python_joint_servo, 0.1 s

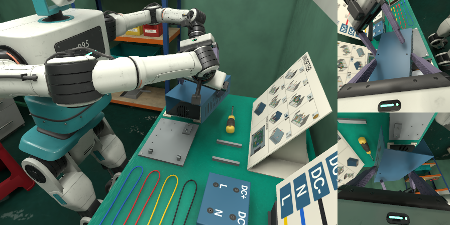R joints 101 7 -105 68 -32 53 -46, 476 171 191, -19 72 -67, -97 -4 23, 128. L joints 81 80 -76 113 -60 60 -70, 452 226 190, 26 -66 -70, -94 -2 -33, 128. Torso joints 323. Base. Camera 647 -531 579, -32 76 -57, 93 37 -3
right.servo_j([1.767, 0.121, -1.834, 1.194, -0.560, 0.919, -0.797])
right.gripper.move(0.128)
left.servo_j([1.417, 1.392, -1.319, 1.970, -1.055, 1.043, -1.217])
left.gripper.move(0.128)
torso.move(0.323)
base.move(0.000, 0.000, 0.000)

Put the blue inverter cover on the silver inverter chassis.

right.servo_j([1.753, 0.064, -1.828, 1.150, -0.533, 0.922, -0.811])
left.servo_j([1.415, 1.424, -1.313, 1.946, -1.040, 1.045, -1.266])
